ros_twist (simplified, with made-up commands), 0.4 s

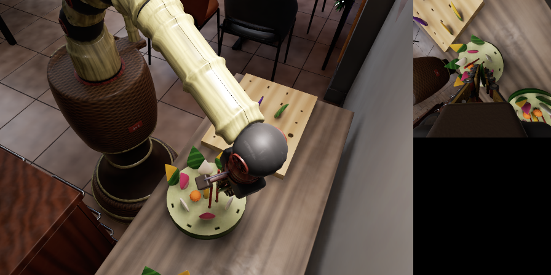R 717 -13 1007, -28 10 -95, 91 -30 -30, 10. Base. Camera 935 -266 1640, -46 39 -80, 66 75 -1

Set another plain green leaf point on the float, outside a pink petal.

twist: {linear: {x: 0.054, y: -0.106, z: -0.128}, angular: {x: 0.01, y: 0.00, z: -0.22}}
gripper: {position: 0.010}
cmd_vel: {linear: {x: 0.000, y: 0.000}, angular: {z: 0.000}}
